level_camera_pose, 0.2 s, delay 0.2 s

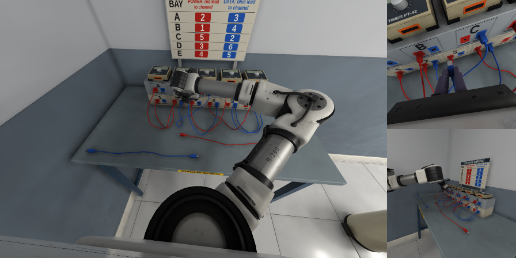R -20 414 562, 12 77 63, 99 -1 -17, 14. Base. Head 5 50. Camera 544, 0 76 64, 100 0 0
R495603390512577563599499483014 B500500500 E500500

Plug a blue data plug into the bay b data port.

R488605399506576565600500492000
